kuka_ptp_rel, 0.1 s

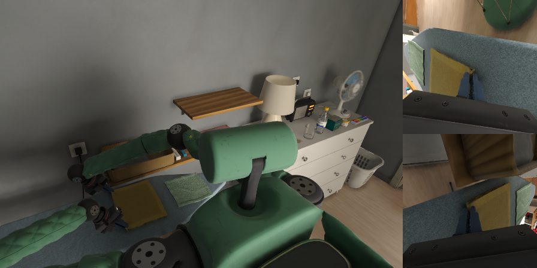R joints 91 -13 -116 60 -87 101 71, 792 224 9, 0 -58 -81, 0 -81 58, 4. L joints 81 71 -105 129 96 -44 48, 548 224 8, 0 -59 -81, 1 81 -59, 6. Torso joints 724. Base. Camera -256 344 975, 72 -45 -53, -50 -86 4

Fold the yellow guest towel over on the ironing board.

R: PTP_REL {A1 -0.07, A2 -0.18, A3 -0.01, A4 -0.25, A5 0.00, A6 0.02, A7 -0.06}
R: GRIP(1.6)
L: PTP_REL {A1 -0.05, A2 0.15, A3 0.02, A4 -0.03, A5 0.12, A6 -0.03, A7 -0.25}
L: GRIP(7.3)
